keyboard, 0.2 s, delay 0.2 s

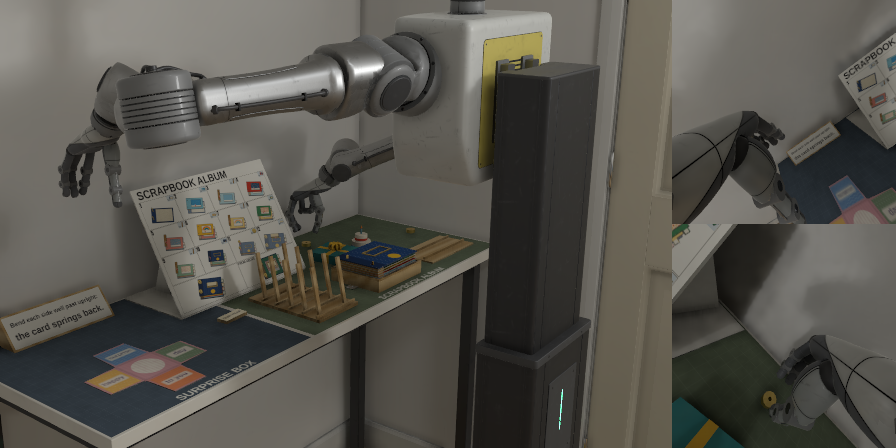R -79 712 2335, 0 100 0, -92 0 39, 38, tips 14 24 134, 26 78 135, 7 77 135, -11 43 71. L -436 427 1607, 0 100 0, 79 0 -62, 104, tips 9 10 133, 25 -112 135, 6 -113 135, -11 -113 131. Base. Camera 766, 0 29 96, 100 0 0

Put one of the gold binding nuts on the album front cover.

R> f15
